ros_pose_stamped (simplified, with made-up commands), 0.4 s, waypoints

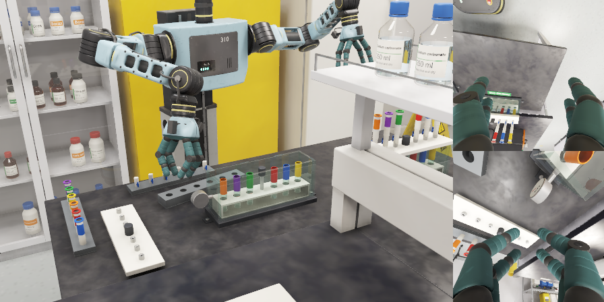R 561 -384 164, 21 -28 -94, 86 50 4, 24, tips 19 -20 131, 19 21 131, -19 20 131, -19 -20 131. L 340 461 293, 26 0 -97, 0 100 0, 112, tips 19 66 131, 19 -66 131, -19 -66 131, -19 66 131. Base. Camera 1462 -810 615, -78 49 -38, 54 84 -3
right_pose: {position: {x: 0.5614, y: -0.3840, z: 0.1635}, orientation: {x: 0.494, y: 0.851, z: -0.068, w: 0.162}}
right_gripper: {position: 0.0243}
right_thumb: {thumb_x: 0.0188, thumb_y: -0.0199, thumb_z: 0.1308}
right_index: {index_x: 0.0186, index_y: 0.0206, index_z: 0.1307}
right_middle: {middle_x: -0.0186, middle_y: 0.0200, middle_z: 0.1311}
right_ring: {ring_x: -0.0186, ring_y: -0.0199, ring_z: 0.1314}
left_pose: {position: {x: 0.3404, y: 0.4612, z: 0.2927}, orientation: {x: 0.000, y: 0.991, z: -0.001, w: 0.131}}
left_gripper: {position: 0.1117}
left_thumb: {thumb_x: 0.0186, thumb_y: 0.0661, thumb_z: 0.1310}
left_index: {index_x: 0.0186, index_y: -0.0661, index_z: 0.1310}
left_middle: {middle_x: -0.0186, middle_y: -0.0661, middle_z: 0.1310}
left_ring: {ring_x: -0.0186, ring_y: 0.0661, ring_z: 0.1310}
base: {forward: 0.0000, left: 0.0000, turn_left: 0.000}

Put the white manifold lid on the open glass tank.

right_pose: {position: {x: 0.5353, y: -0.5061, z: 0.1298}, orientation: {x: 0.703, y: 0.706, z: -0.044, w: 0.067}}
right_gripper: {position: 0.0238}
right_thumb: {thumb_x: 0.0188, thumb_y: -0.0196, thumb_z: 0.1313}
right_index: {index_x: 0.0186, index_y: 0.0204, index_z: 0.1307}
right_middle: {middle_x: -0.0186, middle_y: 0.0191, middle_z: 0.1312}
right_ring: {ring_x: -0.0186, ring_y: -0.0198, ring_z: 0.1313}
left_pose: {position: {x: 0.3403, y: 0.4610, z: 0.2927}, orientation: {x: -0.002, y: 0.992, z: -0.001, w: 0.130}}
base: {forward: -0.0002, left: -0.0003, turn_left: 0.000}
